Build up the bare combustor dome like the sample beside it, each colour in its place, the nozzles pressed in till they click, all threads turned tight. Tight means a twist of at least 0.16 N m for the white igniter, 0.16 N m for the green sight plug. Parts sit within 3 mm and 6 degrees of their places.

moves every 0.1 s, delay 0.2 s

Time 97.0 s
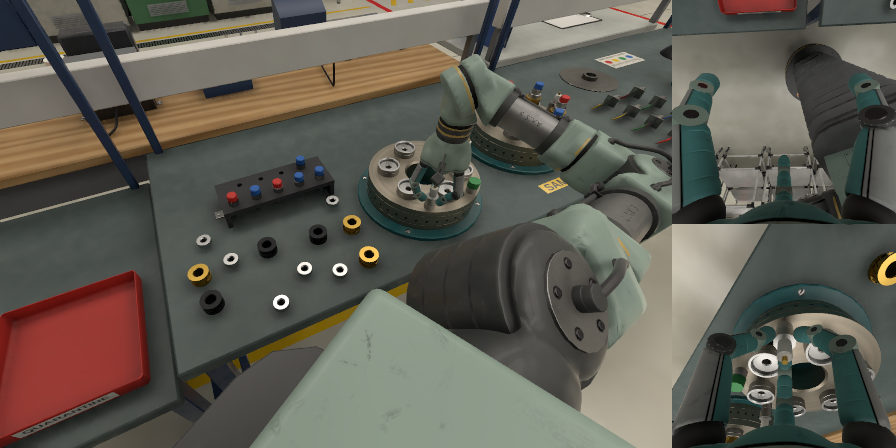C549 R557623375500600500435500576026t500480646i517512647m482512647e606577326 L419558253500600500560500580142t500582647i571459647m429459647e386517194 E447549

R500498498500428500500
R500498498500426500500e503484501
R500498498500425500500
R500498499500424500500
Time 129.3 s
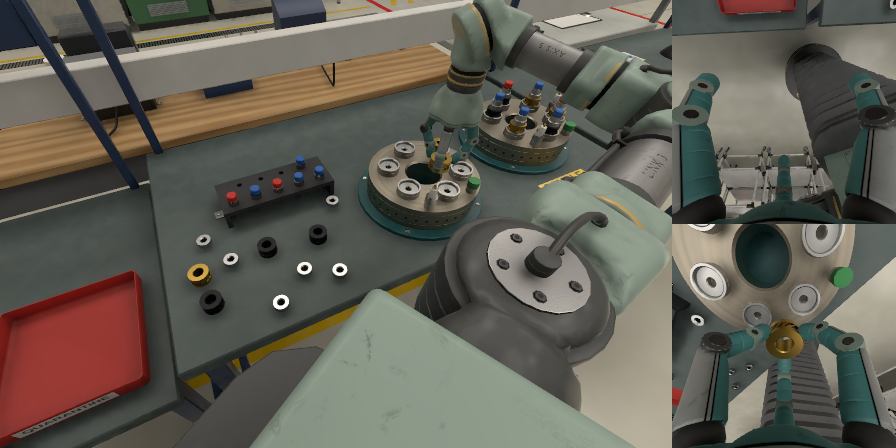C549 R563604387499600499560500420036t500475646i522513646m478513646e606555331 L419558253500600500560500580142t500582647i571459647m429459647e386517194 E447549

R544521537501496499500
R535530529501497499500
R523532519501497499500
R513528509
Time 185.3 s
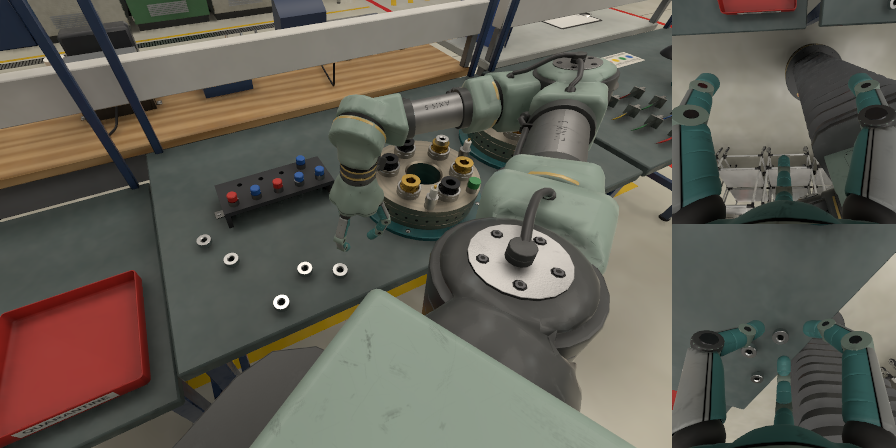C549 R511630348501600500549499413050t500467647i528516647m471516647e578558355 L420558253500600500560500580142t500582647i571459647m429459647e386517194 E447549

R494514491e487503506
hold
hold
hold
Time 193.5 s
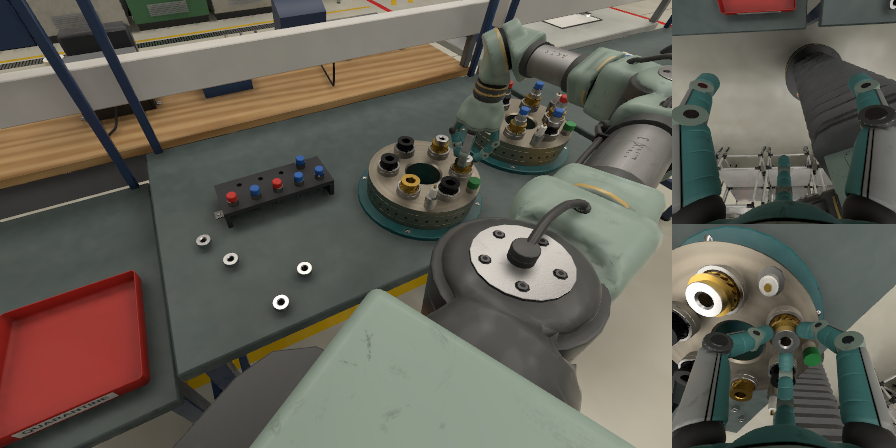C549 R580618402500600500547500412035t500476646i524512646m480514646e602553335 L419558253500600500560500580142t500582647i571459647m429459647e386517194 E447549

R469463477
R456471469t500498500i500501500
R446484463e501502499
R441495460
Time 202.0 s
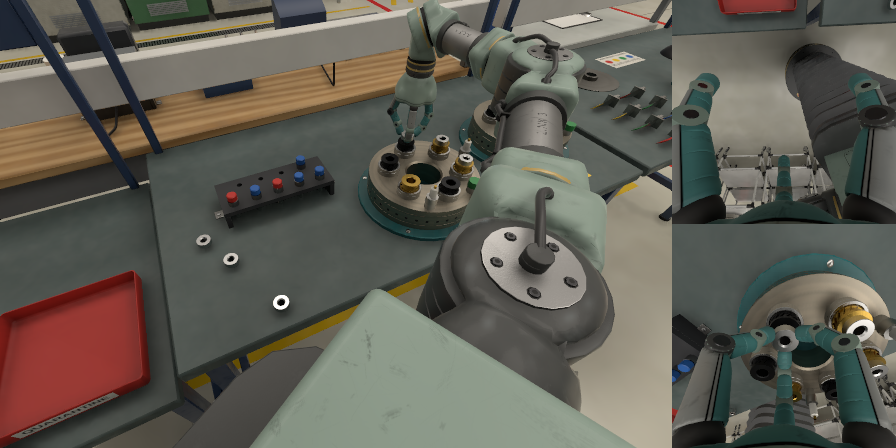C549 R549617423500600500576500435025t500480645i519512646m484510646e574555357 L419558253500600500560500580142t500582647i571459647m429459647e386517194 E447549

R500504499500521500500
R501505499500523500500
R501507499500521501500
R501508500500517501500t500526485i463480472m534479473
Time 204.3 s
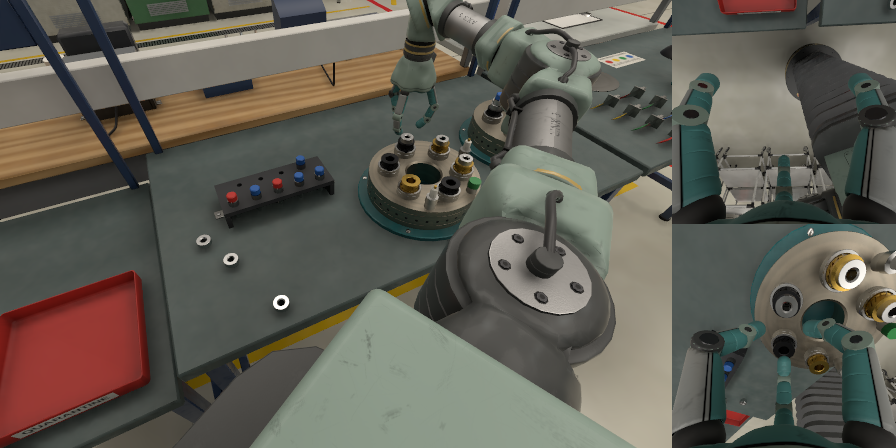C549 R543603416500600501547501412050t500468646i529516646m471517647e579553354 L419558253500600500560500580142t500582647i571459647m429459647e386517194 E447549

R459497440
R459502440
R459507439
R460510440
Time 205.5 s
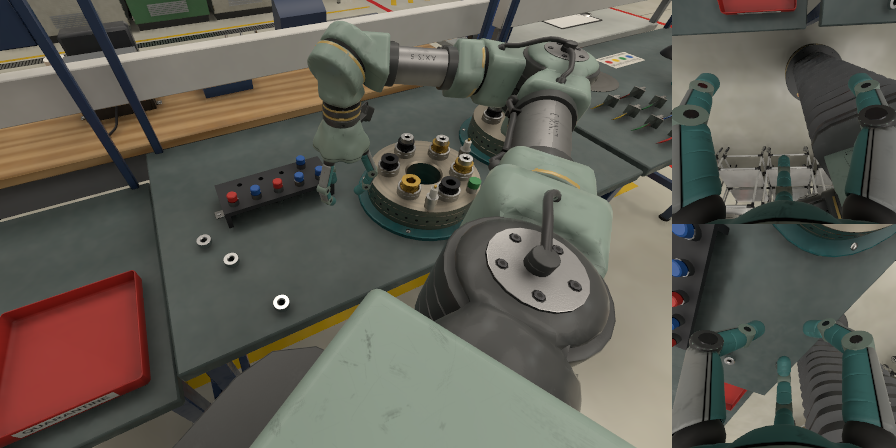C549 R504610360500600501547501412050t500467646i529516646m471517646e572554358 L420558253500600500560500580142t500582647i571459647m429459647e386517194 E447549

R463528445
R464531446
R465534447
R468536452
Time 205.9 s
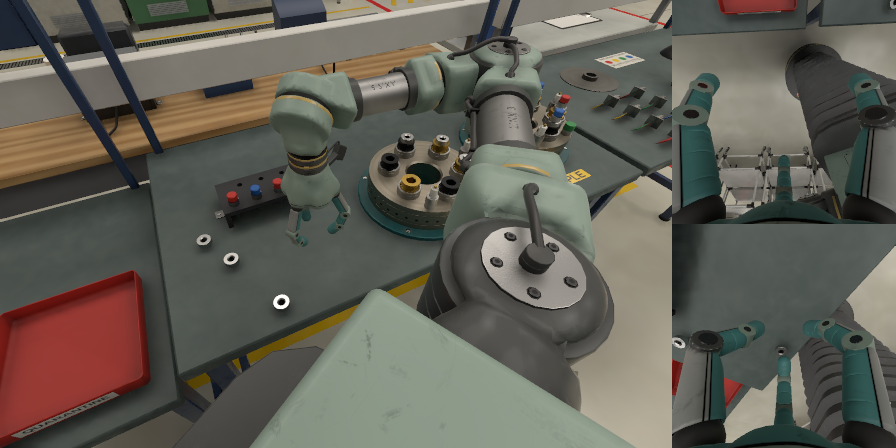C549 R492619342501600501547500412050t500467646i529516646m471517646e556557364 L420558253500600500560500580142t500582647i571459647m429459647e386517194 E447549

R473537458
R480534468
R487528479
R493520489
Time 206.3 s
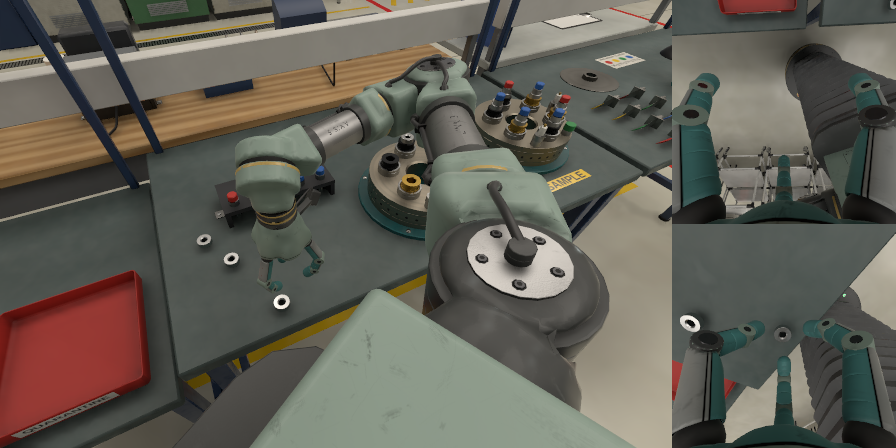C549 R482631327501600500547500412050t500467646i529516646m471517646e538566366 L420558253500600500560500580142t500582647i571459647m429459647e387517194 E447549

hold
hold
R501500499
hold
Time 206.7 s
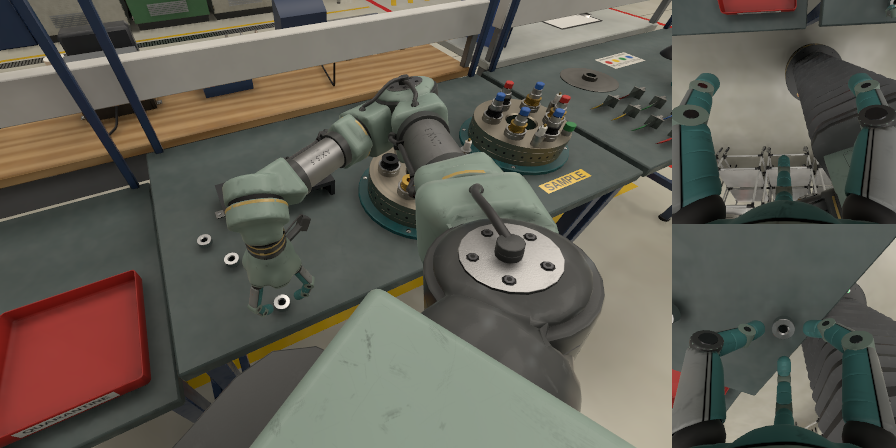C549 R479638323500600500547500412050t500467646i529516646m471517646e534570365 L420558253500600500560500580142t500582647i571459647m429459647e387517194 E447549

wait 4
R501499500
hold
hold
R500499499
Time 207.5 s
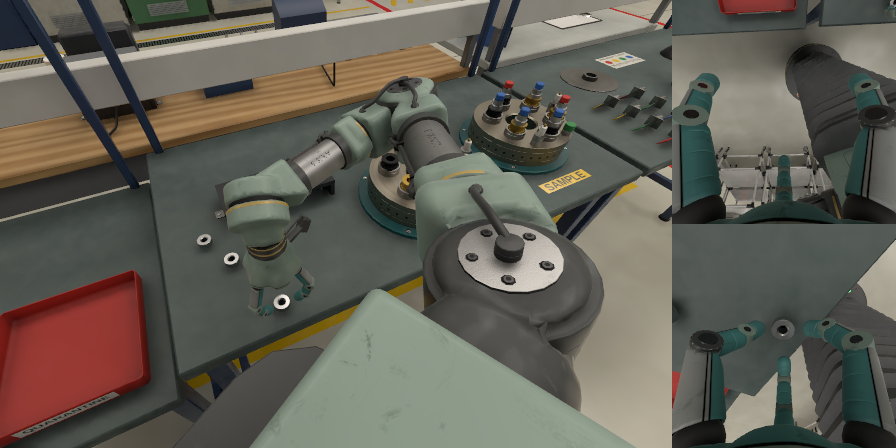C549 R479638323500600500547500412050t500467646i529516646m471517646e534570365 L420558253500600500560500580142t500582647i571459647m429459647e387517194 E447549

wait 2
R500505498t500504500i496498500m504498500
R499512498
R499516498t500504500m504498500e496507499
R500515499t500504500i496498500m504498500
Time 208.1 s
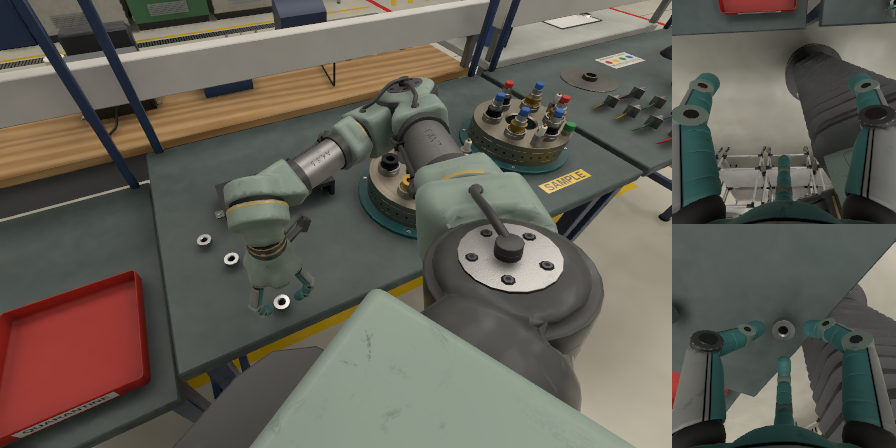C549 R479639323500600500547500412047t500469646i527515646m473516646e534571365 L420558253500600500560500580142t500582647i571459647m429459647e387517194 E447549

R501510499t500504500i496498500m504498500
R500506499t500504500m504497500
R500503499t500504500i496498500m504497500
Rt500504500i496498500m504497500
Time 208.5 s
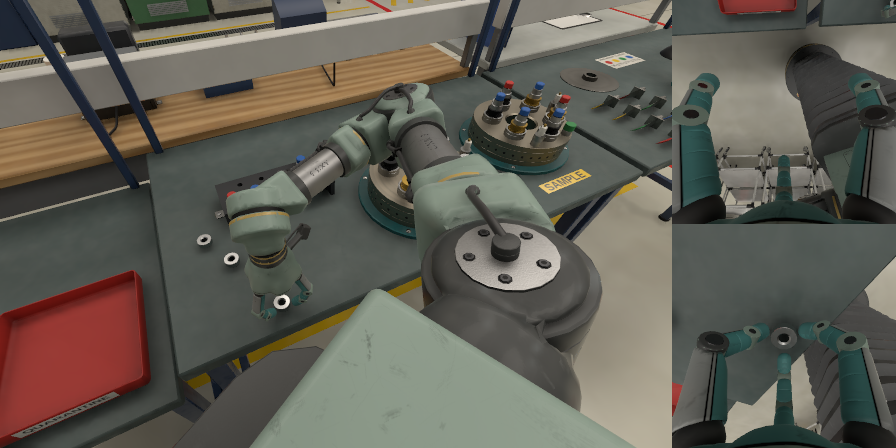C549 R479644323500600500547500412037t500474646i523513646m477514646e534572365 L420558253500600500560500580142t500582647i571459647m429459647e387517194 E447549

Rt500504500m504498500
Rt500499500i501500500m504498500
Rt500510495i486492493m513492493
Rt500522489i473484483m526485483
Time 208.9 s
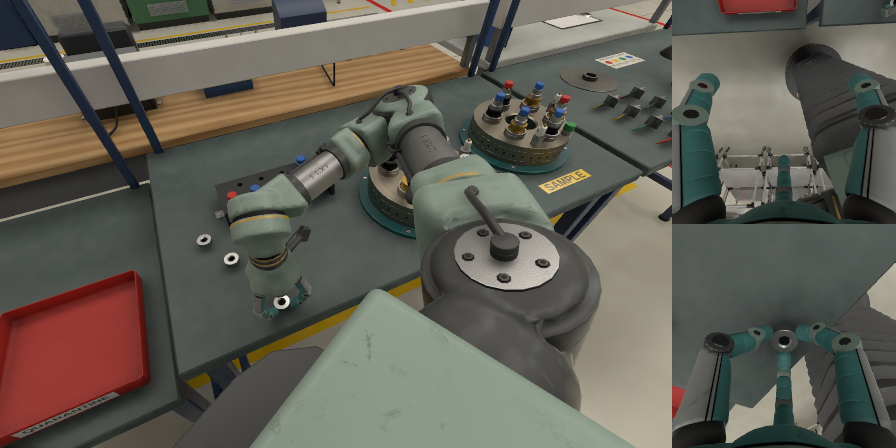C549 R479645323500600500547500412030t500477646i521512647m481511647e534573365 L420558253500600500560500580142t500582647i571459647m429459647e387517194 E447549

Rt500524487i470483480m528484480
Rt500521490i474485484m524486484
R501494499i474485483m524486484
R502486499t500521489m525486483
R506474504i473484482m526486483
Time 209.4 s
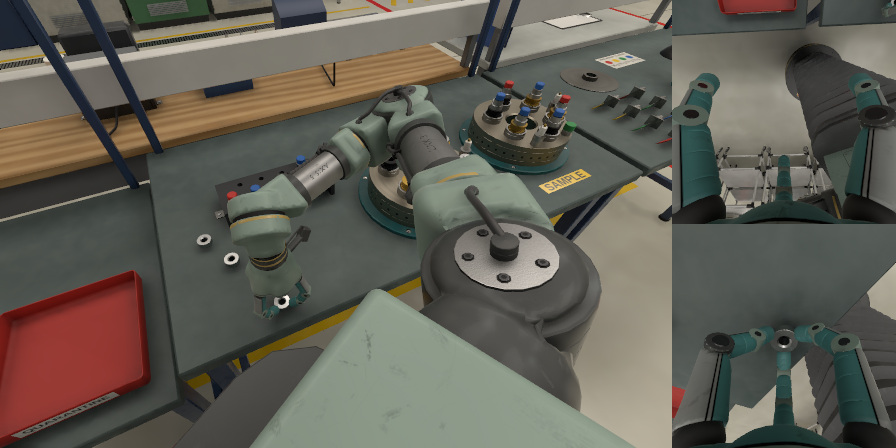C549 R479645323500600500547500412026t500479645i519511646m483509645e534573364 L420558253500600500560500580142t500582647i571459647m429459647e387517194 E447549

R514462512500501500500
R524455521499502500500t500523488i471482480m528484481
R533455529499503500500t500526485i468480476m531483477
R540459534500504500500t500528483i465479473m533481474
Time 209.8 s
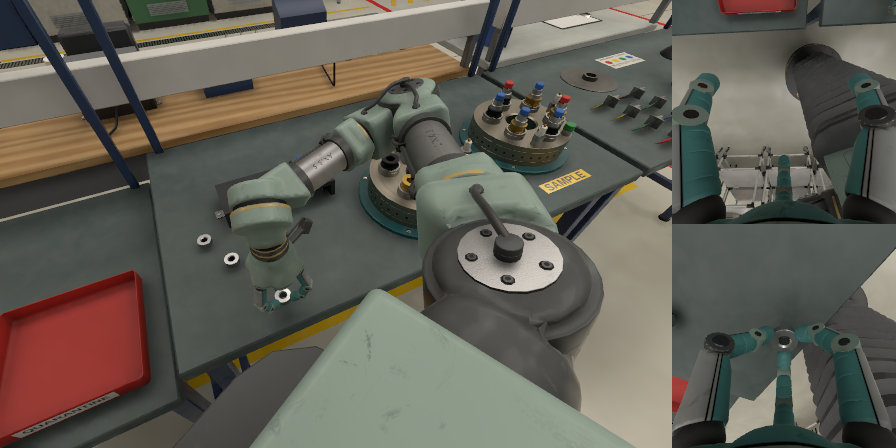C549 R481637326500600500547500412025t500479645i518511646m483510645e540566365 L420558253500600500560500580142t500582647i571459647m429459647e387517194 E447549

R545464536500504500500
R547467538500504500500
R548470538500504499500
R549473538500505499500
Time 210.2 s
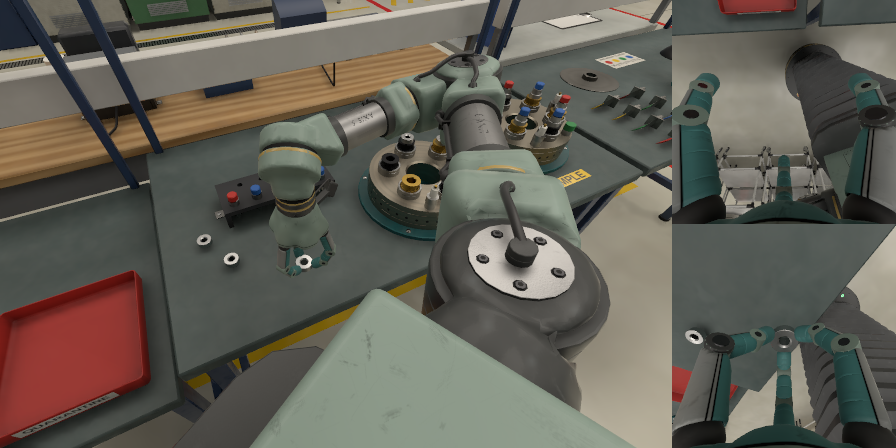C549 R494624337500600500543500410025t500480645i518511645m483510645e562558362 L420558253500600500560500580142t500582647i571459647m429459647e386517194 E447549

R551476537500504499500
R553478537500504500500
R554479536501504500500
R555481536501504500500
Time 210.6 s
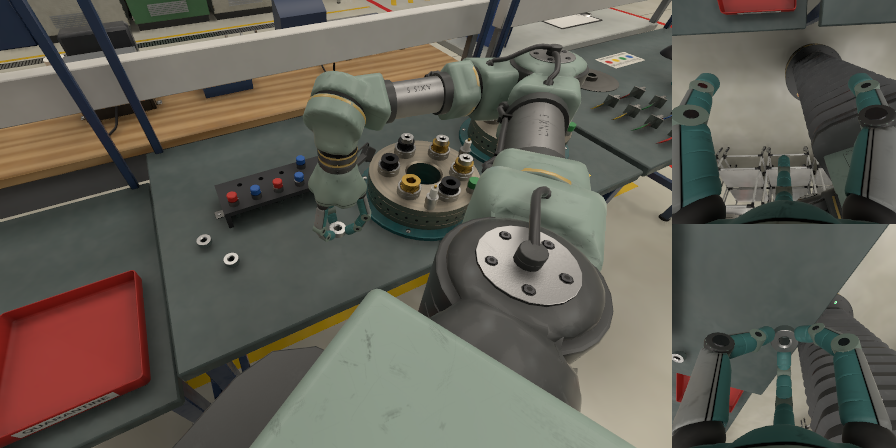C549 R510616350500600499539499408025t500480645i518511645m483510645e582555353 L420558253500600500560500580142t500582647i571459647m429459647e386517194 E447549

R556483535501504500500e539500470
R557485534500504499500e534501471
R558487533500504499500t500527484i466478473e530501471
R559490532500504499500e526499472
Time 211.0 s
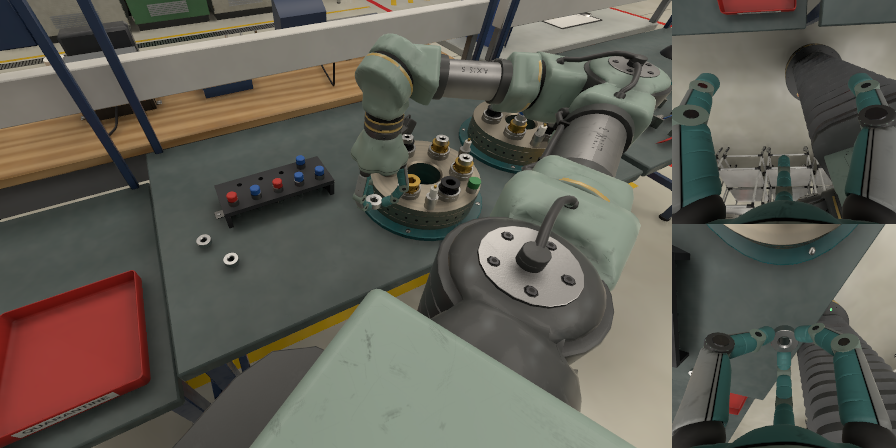C549 R527610363500600499534500406025t500480645i518511645m483510645e597555341 L419558253500600500560500580142t500582647i571459647m429459647e386517194 E447549

R560492532501505500500e522498475
R561496530501505500500
R561499529501504500500
R557506526501504499500
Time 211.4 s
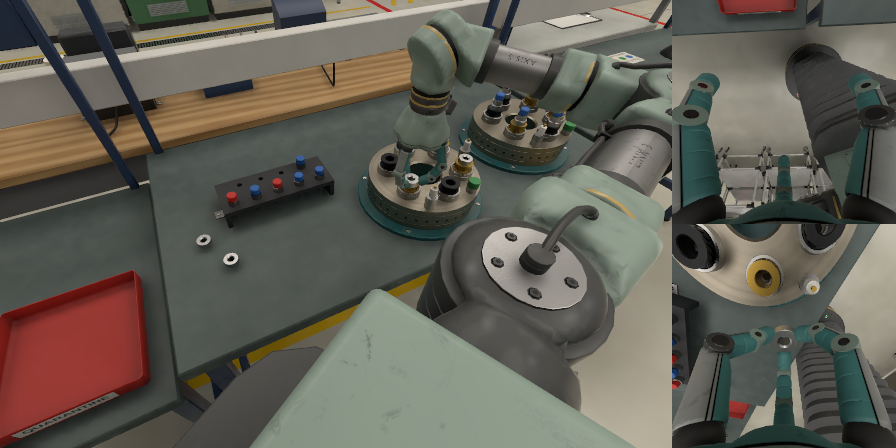C549 R547607374500600499529499404025t500480645i518511645m483510645e605554332 L419558253500600500560500580142t500582647i571459647m429459647e386517194 E447549

R549513522
R537518515500502499500
R522519509e503506497
R511515503e501507500
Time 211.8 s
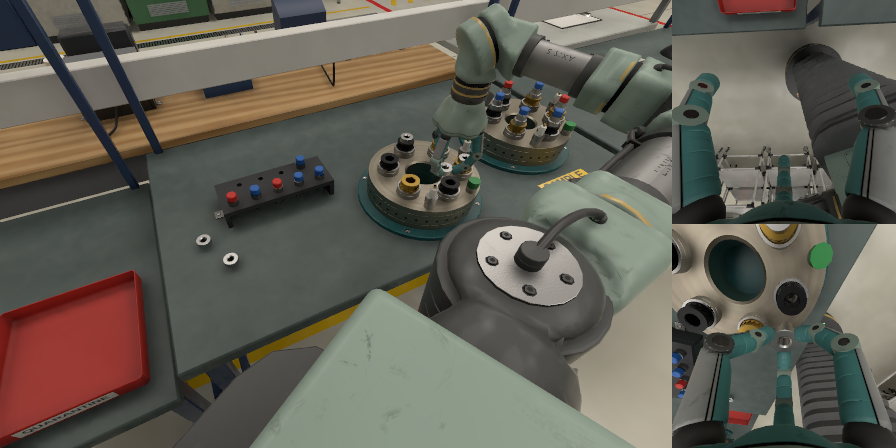C549 R564610383500600499525499403025t500480645i518511645m483510645e609553327 L419558253500600500560500580142t500582647i571459647m429459647e386517194 E447549

R504509500
hold
hold
hold
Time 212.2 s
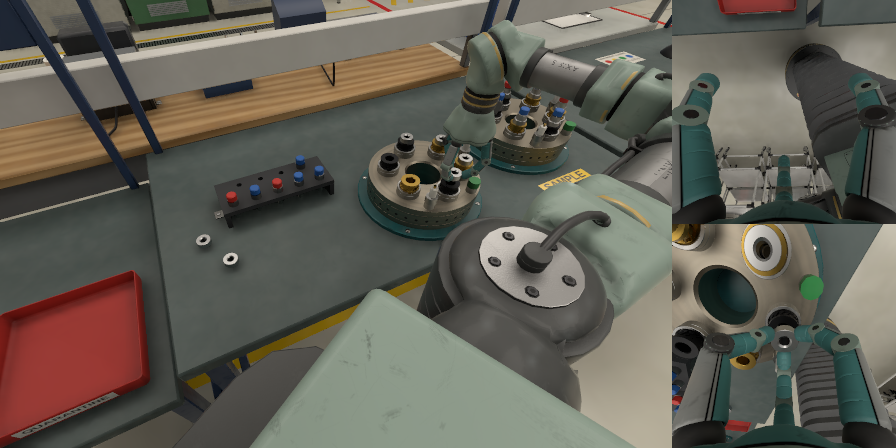C549 R569615384500600499525499403025t500480645i518511645m483510645e609555327 L419558253500600500560500580142t500582647i571459647m429459647e386517194 E447549

hold
R499499499
R498500499
R497501498i466477472m533482474
R498502498501500500500
R499502498501498500500
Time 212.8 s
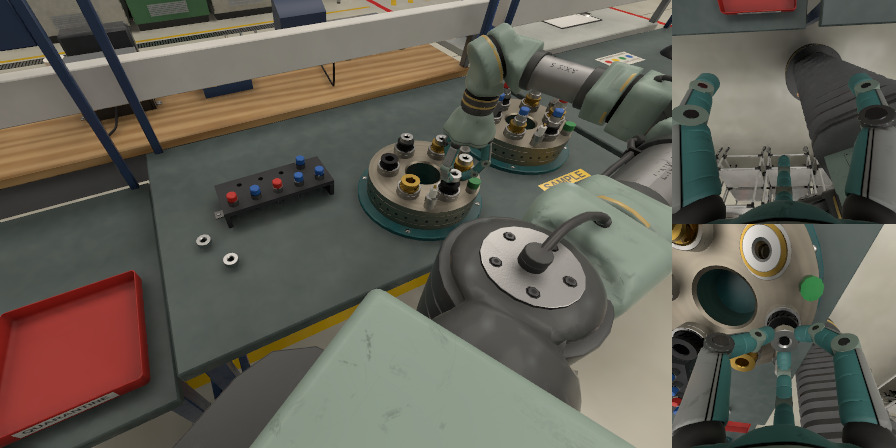C549 R568616384500600499525499403025t500480645i518511645m483510645e609555327 L419558253500600500560500580142t500582647i571459647m429459647e386517194 E447549

R500503498501495500500
R500503498500491500500
R500504498500486501500
R500505499500481501500
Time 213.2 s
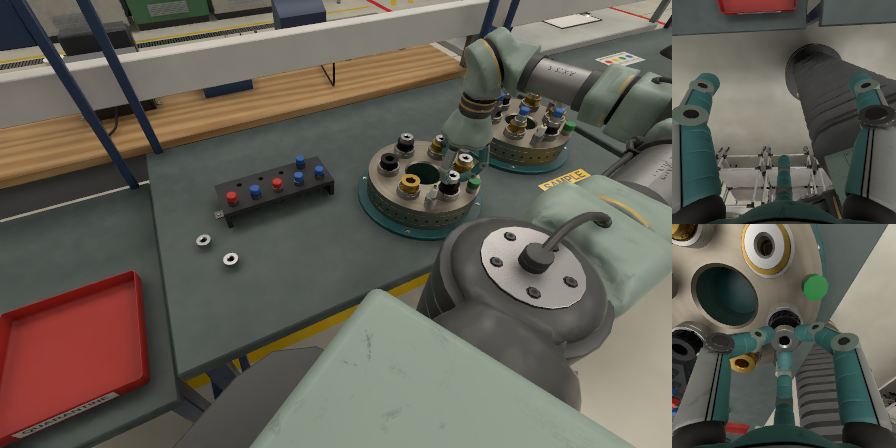C549 R568617384500600500528500404025t500480645i519510645m484510645e609555327 L419558253500600500560500580142t500582647i571459647m429459647e386517194 E447549

R501505499501478500500
R501507499501478500500
R502509499500480500500t501527484i465478472m531481476e500502502
R502509499500485500500
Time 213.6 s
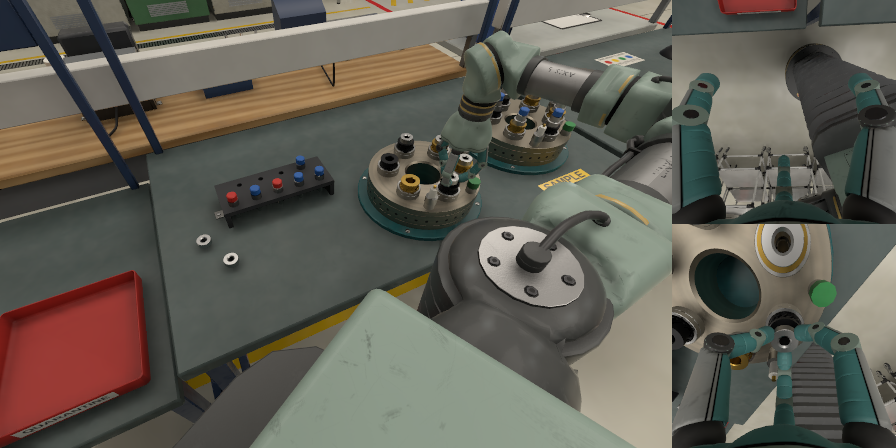C549 R568618385500600501547501412025t500480645i519510645m484510644e609554327 L419558253500600500560500580142t500582647i571459647m429459647e386517195 E447549

hold
hold
hold
Rt500528484i465481474m532481475
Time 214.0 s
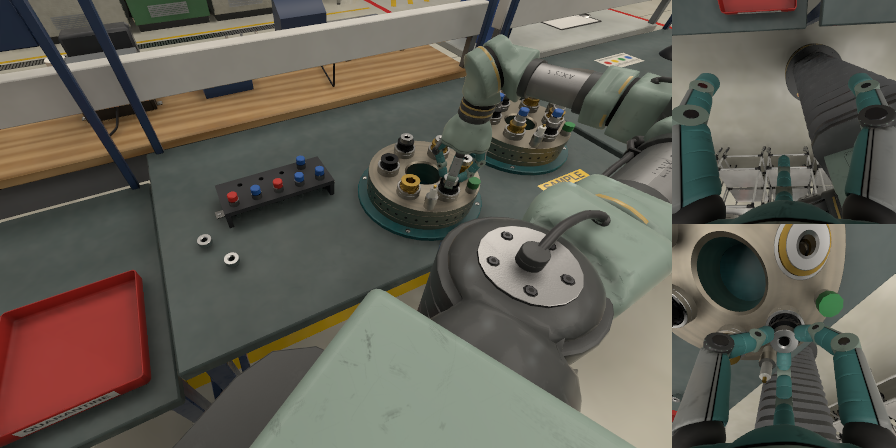C549 R568619385500600501560501420025t500479645i519510645m484509644e609555328 L419558254500600500560500580142t500582647i571459647m429459647e386517195 E447549

hold
R501505499t500522489i472484482m526485483
R500502499t500508497i490494496m510494496
R499499499t500499500i501500500m500500501
R499499498499500500500t500498500i502500500m499501500
R499498498t500497500i502501500m498501500
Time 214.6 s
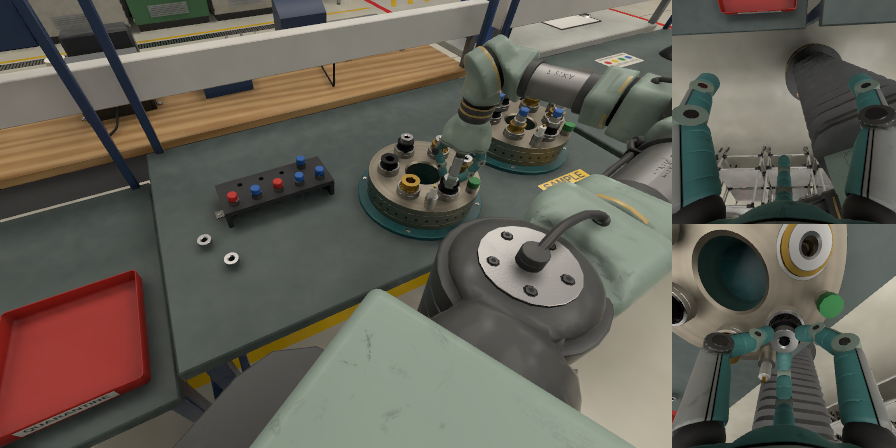C549 R568619385500600501560501420027t500478645i520511646m483510645e609554327 L419558254500600500560500580142t500582647i571459647m429459647e386517195 E447549

R499490498t500496500i503501500m497501499
R498480498t500491501i507504501m490505501
R490464495i508505501
R480454492500501500500i505503501
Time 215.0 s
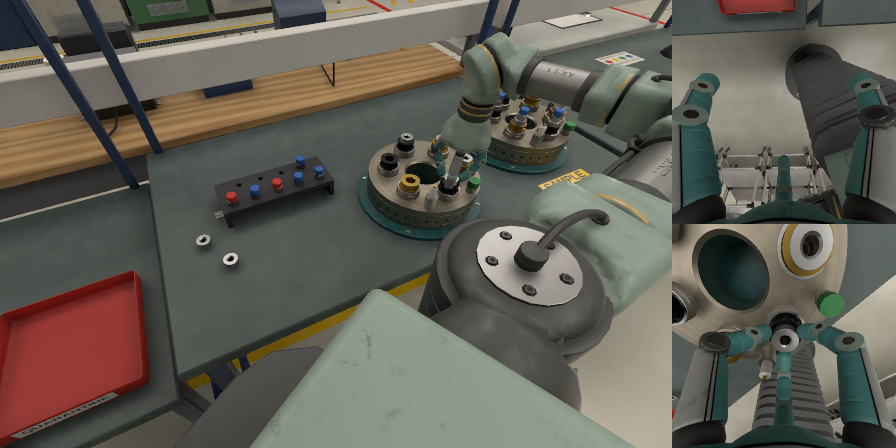C549 R567617384500600500561500420037t500473646i524513646m479512645e609553327 L419558253500600500560500580142t500582647i571459647m429459647e386517194 E447549

R463455487500502500500e488493516
R449463484t500499500e482497523
R439475481500502500500m499501500e477503529
R434485479500502500500
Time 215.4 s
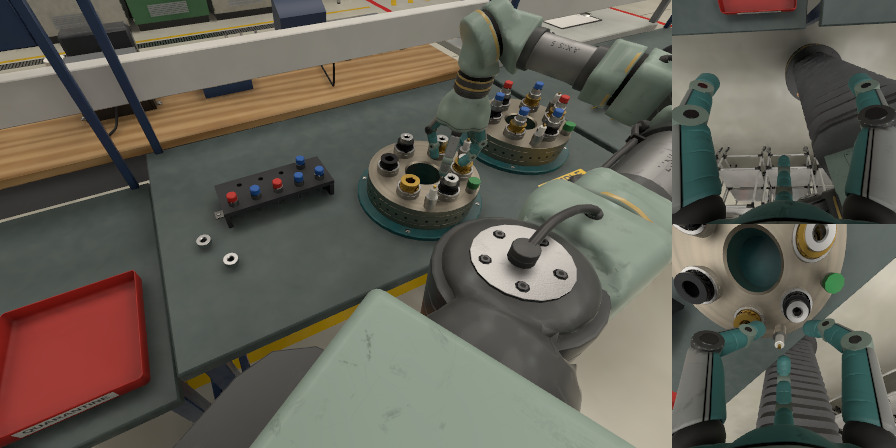C549 R558603382500600500559501419049t500468646i529516647m472516646e606551330 L419558253500600500560500580142t500582647i571459647m429459647e386517194 E447549

R432493478499503500500
R431499478499503500500
R431504478
R432507477500502500500
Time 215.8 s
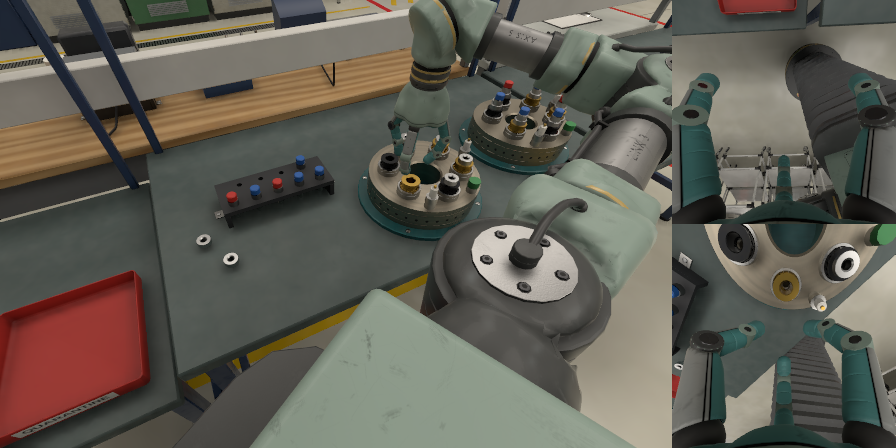C549 R536600375500600500557500418050t500468646i529516647m471516646e597552341 L419558253500600500560500580142t500582647i571459647m429459647e386517194 E447549

R432510478500503500500
R433513478
R433516478500503501500
R433518478
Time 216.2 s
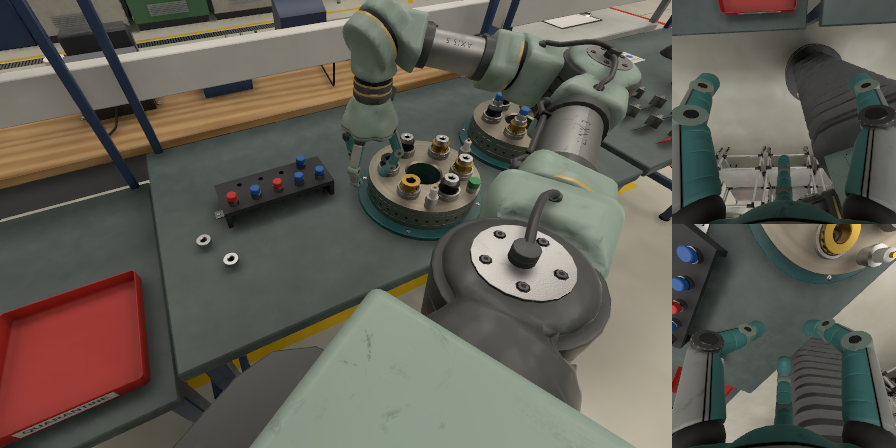C549 R513603368501600500555500416050t500468646i529516647m471516646e581554353 L419558253500600500560500580142t500582647i571459647m429459647e386517194 E447549

R434519478500503501500e437511526
R434520478e434512522
R435522479500503500500e432514518
R435525479e432516514
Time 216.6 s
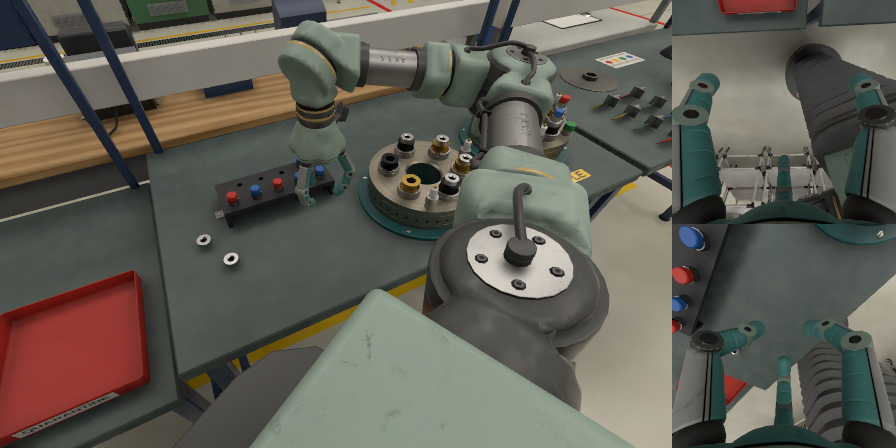C549 R492610361500600500552500415050t500468646i529516647m471516646e562558362 L420558253500600500560500580142t500582647i571459647m429459647e386517194 E447549

R436528479500502501500
R438530480500502501500
R439531480500503501500
R442534481
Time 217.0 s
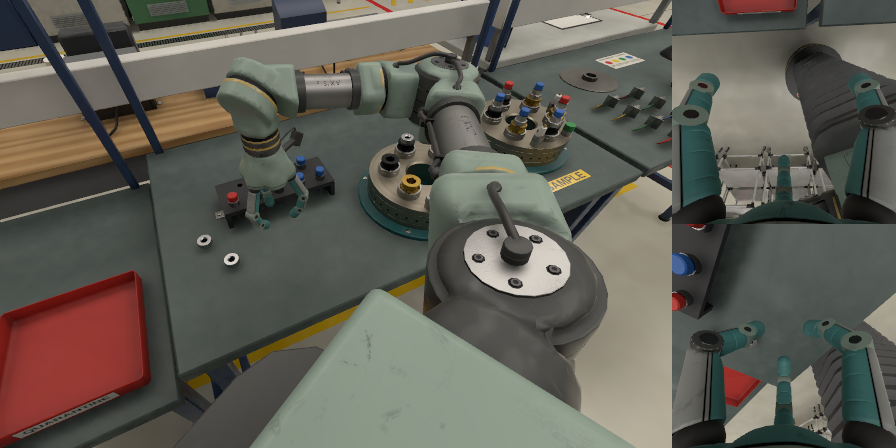C549 R471619355500600499550499414050t500468646i529516647m471516646e540563366 L420558253500600500560500580142t500582647i571459647m429459647e387517194 E447549

R449536483500502500500
R458537485500502500500
R472532490
R483525493
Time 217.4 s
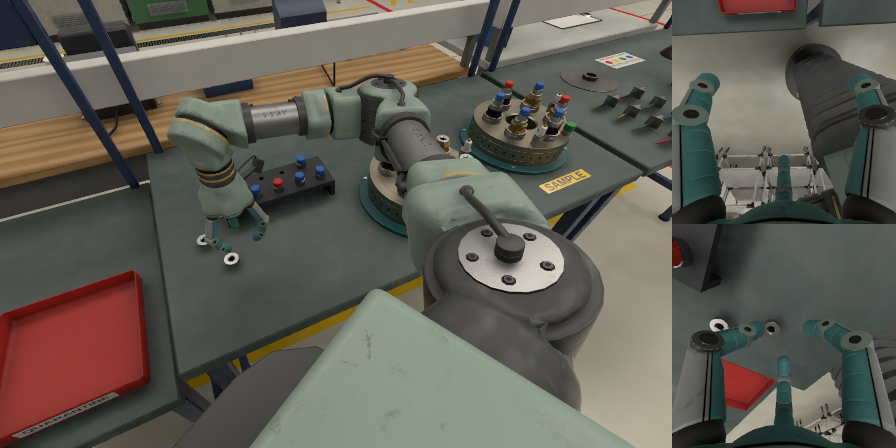C549 R453631350501600499548499412050t500468646i529516647m471516646e522571364 L420558253500600500560500580142t500582647i571459647m429459647e387517194 E447549

R493515497
hold
hold
hold
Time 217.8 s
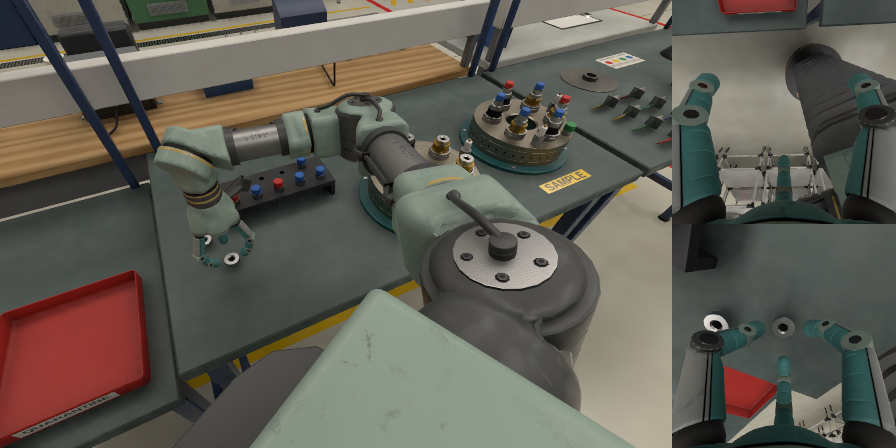C549 R449638348500600499547499412050t500468646i529516647m471516646e518575362 L420558253500600500560500580142t500582647i571459647m429459647e387517194 E447549

hold
R501505499t500504500i495497499m504498500
R501512500
R502516500t500504500i495497500
R501514500501500501500t500504500i496498500m504498500
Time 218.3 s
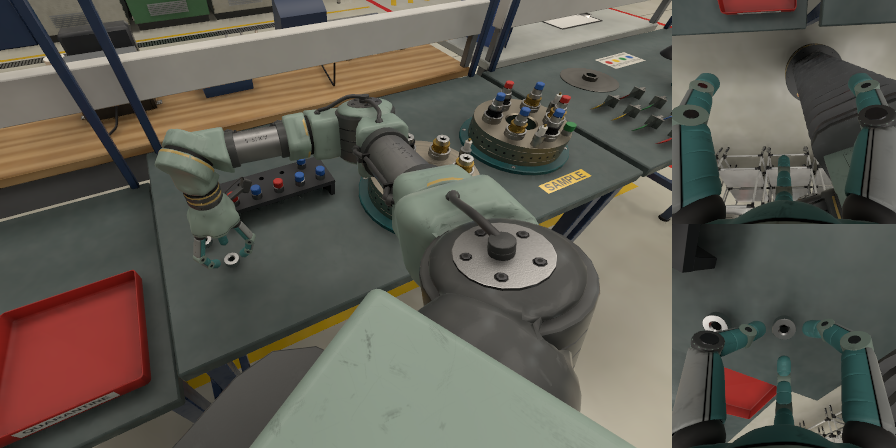C549 R449640348500600499547499412044t500470646i526515646m474515646e518576362 L420558253500600500560500580142t500582647i571459647m429459647e387517194 E447549

R501510499t500504500i496498500m504498500
R501506499t500504500i496498500
Rt500504500i496498500m503498500
Rt500504500i496498500m503498500
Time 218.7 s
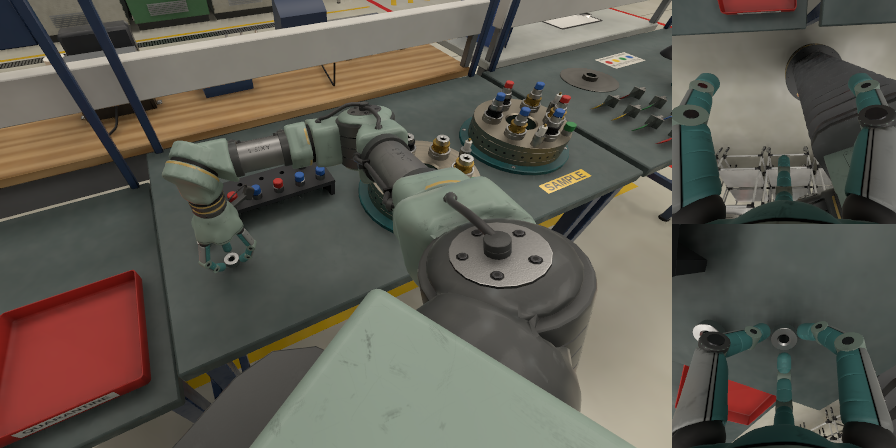C549 R449644349500600500547500412034t500475646i521512646m478513646e518579361 L420558253500600500560500580142t500582647i571459647m429459647e387517194 E447549

Rt500504500i496498500m503498500
R500499499t500499500i501500500m504498500
Rt500505498i493495497m507496497
Rt500517492i478487487m521488488
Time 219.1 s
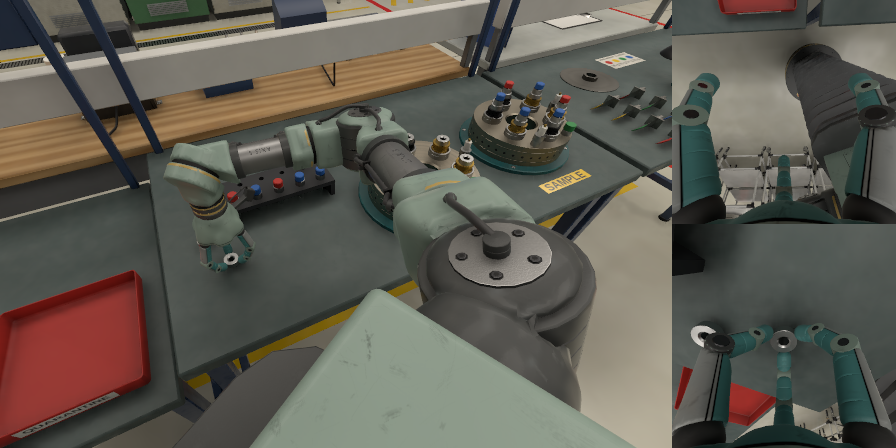C549 R449645349499600500547500412030t500478647i519512647m480512647e518579361 L420558253500600500560500580142t500582647i571459647m429459647e387517194 E447549

Rt500523488i471484481m526485483
Rt500522489i473485482
R502494499
R503486499i474484483
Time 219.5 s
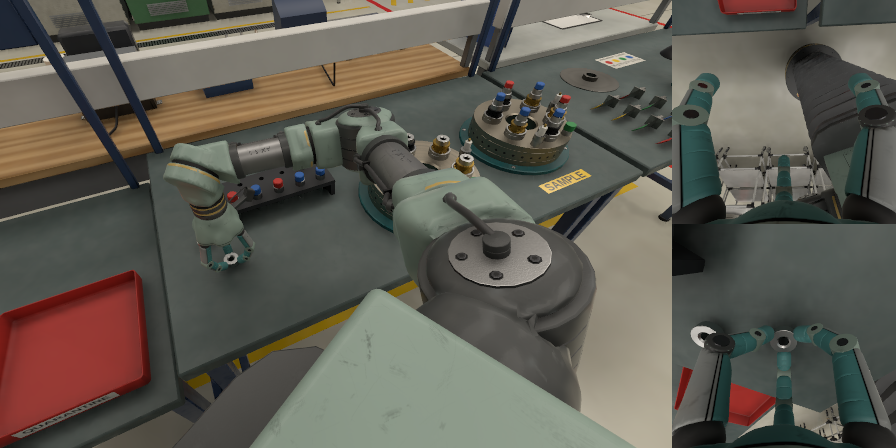C549 R449645349499600500547500412026t500479646i517511646m482511645e518579361 L420558253500600500560500580142t500582647i571459647m429459647e387517194 E447549

R511475502
R523465507501502500500
R537460513501504500500t500522489i473483481m526485483
R548461517500505500500t500525486i469481477m530483479
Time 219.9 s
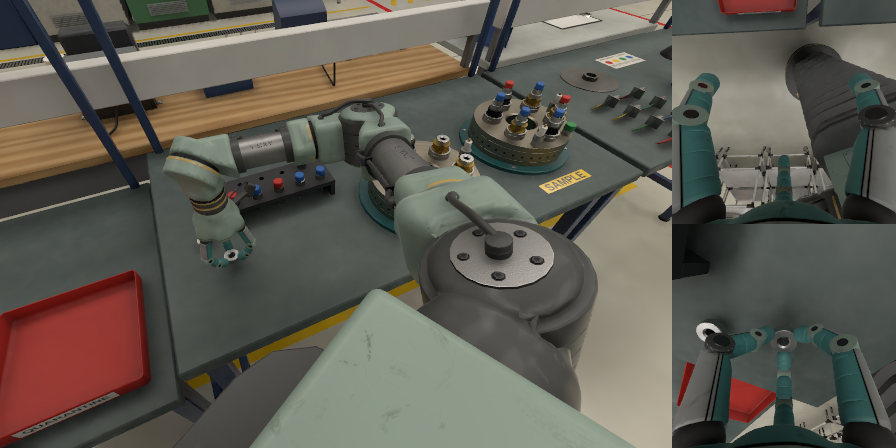C549 R452639350499600500547500412026t500479646i517511646m482511645e521576363 L420558253500600500560500580142t500582647i571459647m429459647e387517194 E447549

R556465520500507499500t500527484i467479473m533481475
R560469521500507499500t500528483i465478472m534480474
R561472521500508499500
R561475521500508500500
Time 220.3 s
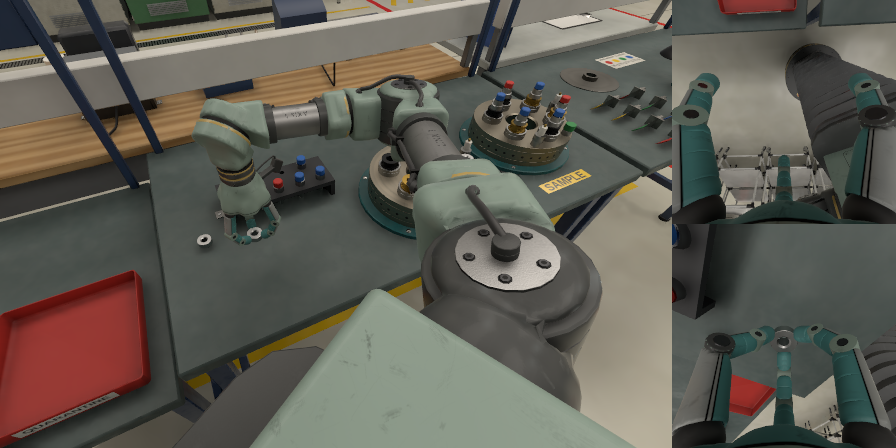C549 R468627356500600501540501409025t500480645i517511646m483511645e538568365 L420558253500600500560500580142t500582647i571459647m429459647e387517194 E447549

R562477521500508500500
R562478522500507500500
R563480522500507499500
R563482522500508499500
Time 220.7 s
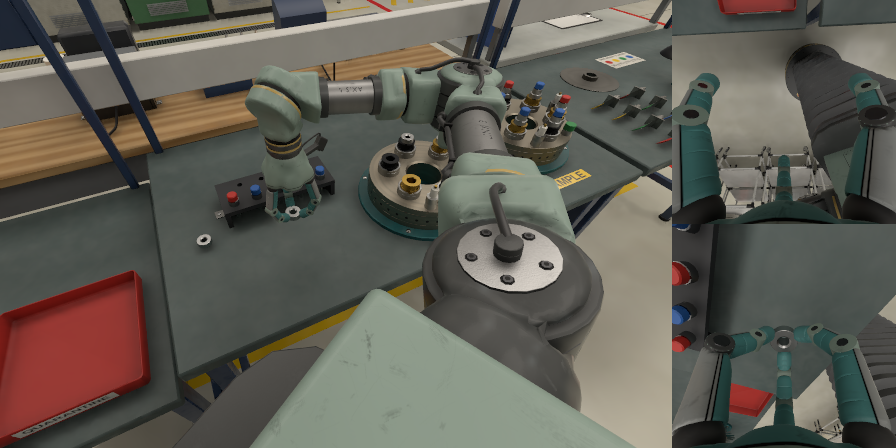C549 R488620364499600501532501405025t500480645i517511646m483510645e559562362 L420558253500600500560500580142t500582647i571459647m429459647e386517194 E447549

R564483522500508499500
R564484522500508500500
R564486522500508500500
R564487522500508500500
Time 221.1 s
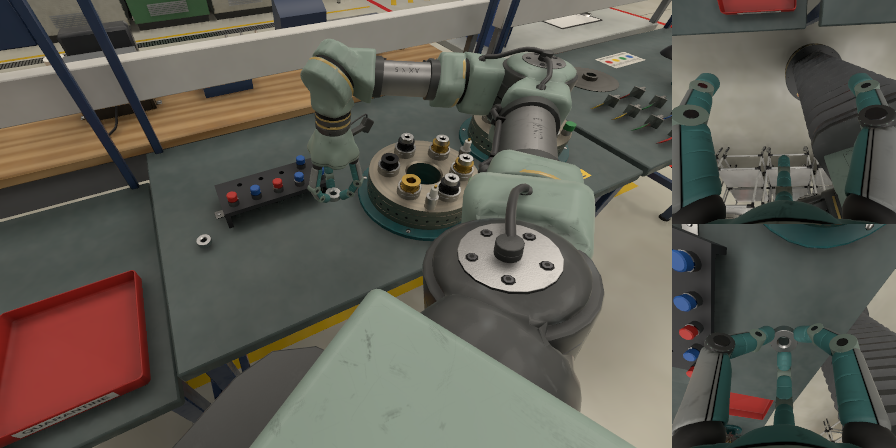C549 R509615372500600500524500403025t500480645i517511646m483510645e577556355 L420558253500600500560500580142t500582647i571459647m429459647e386517194 E447549

R564489522500508499500
R565491523500507499500
R562496521500507499500
R556500519501506499500
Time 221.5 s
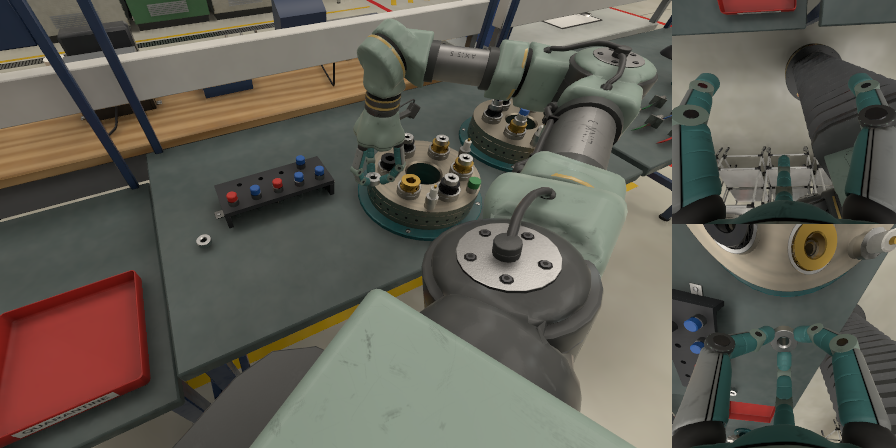C549 R529611379500600500515500401025t500480645i517511646m483510645e591552346 L419558253500600500560500580142t500582647i571459647m429459647e386517194 E447549

R544505514e517496484
R529510509501502500500e509500491
R516510504e504502496
Re501501499
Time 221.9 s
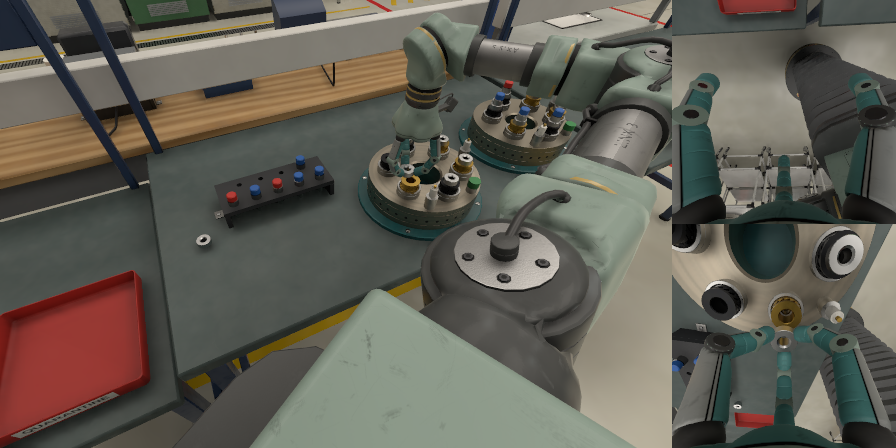C549 R545613385501600500510500400025t500480645i517511646m483510645e598549339 L419558253500600500560500580142t500582647i571459647m429459647e386517194 E447549

hold
R500499499
hold
hold
hold
